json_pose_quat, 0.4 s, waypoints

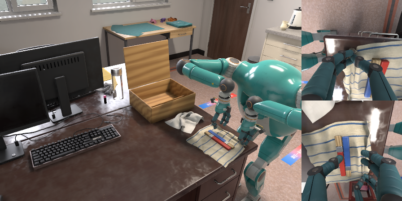R 392 -27 73, 0 0 -100, -100 -2 0, 43, tips 0 -30 145, 12 30 146, -12 30 146. L 341 103 22, 1 -1 -100, 100 1 1, 0, tips 0 5 145, 12 -4 146, -12 -3 146. Base. Camera 1255 599 810, -48 -72 -51, -83 55 1
{"right": {"position": [0.392, -0.027, 0.073], "rotation": [0.002, -0.714, 0.700, -0.001], "gripper": 0.043, "thumb": [0.000, -0.030, 0.145], "index": [0.012, 0.030, 0.146], "middle": [-0.012, 0.030, 0.146]}, "left": {"position": [0.341, 0.103, 0.022], "rotation": [0.007, 0.704, 0.710, 0.001], "gripper": 0.000, "thumb": [0.000, 0.005, 0.145], "index": [0.012, -0.004, 0.146], "middle": [-0.012, -0.003, 0.146]}, "base": [0.000, 0.000, 0.000]}

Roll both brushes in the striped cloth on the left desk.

{"right": {"position": [0.356, -0.063, 0.068], "rotation": [-0.005, -0.710, 0.704, -0.001], "gripper": 0.031, "thumb": [0.000, -0.024, 0.145], "index": [0.012, 0.024, 0.146], "middle": [-0.012, 0.024, 0.146]}, "left": {"position": [0.342, 0.102, 0.021], "thumb": [0.000, -0.023, 0.127], "index": [0.012, 0.017, 0.134], "middle": [-0.012, 0.018, 0.134]}, "base": [0.000, -0.001, 0.000]}
